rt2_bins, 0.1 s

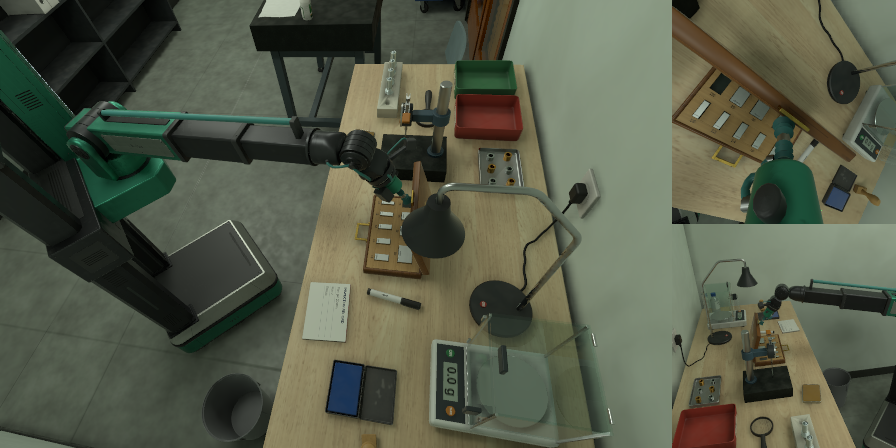R 591 -745 166, 41 -41 -81, 7 -88 48, 40. Camera 201 -1124 867, 25 51 -82, 81 -57 -10

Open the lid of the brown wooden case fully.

0 136 120 130 123 133 137 0
